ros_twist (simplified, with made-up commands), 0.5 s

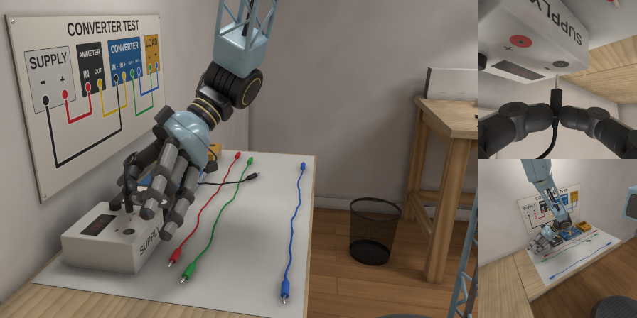R 657 403 119, 46 64 -62, -80 60 2, 5, tips 0 -16 159, 30 94 177, 0 12 161, -30 108 171. Camera 333 932 408, 24 -91 -35, -97 -26 0

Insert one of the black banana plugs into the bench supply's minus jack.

twist: {linear: {x: 0.002, y: 0.003, z: -0.011}, angular: {x: 0.00, y: 0.00, z: 0.01}}
gripper: {position: 0.000}
thumb: {thumb_x: 0.000, thumb_y: -0.013, thumb_z: 0.009}
index: {index_x: 0.000, index_y: -0.002, index_z: 0.001}
middle: {middle_x: 0.000, middle_y: 0.020, middle_z: 0.017}
ring: {ring_x: 0.000, ring_y: -0.002, ring_z: 0.000}
